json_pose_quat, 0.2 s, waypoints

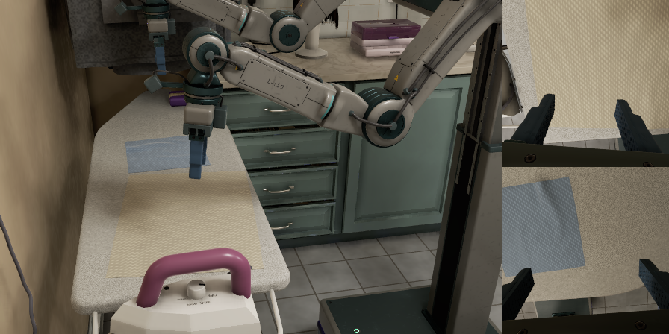R 724 -240 1084, 0 0 -100, 0 -100 0, 110. L 684 286 1038, 11 6 -99, -22 -97 -8, 62. Camera 764 1209 1482, -17 -88 -44, -98 19 0
{"right": {"position": [0.724, -0.240, 1.084], "rotation": [0.000, -1.000, 0.000, 0.001], "gripper": 0.110}, "left": {"position": [0.684, 0.286, 1.038], "rotation": [0.034, -0.991, 0.115, -0.051], "gripper": 0.062}}

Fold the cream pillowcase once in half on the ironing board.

{"left": {"position": [0.639, 0.341, 0.986], "rotation": [0.060, -0.967, 0.246, -0.027], "gripper": 0.049}}
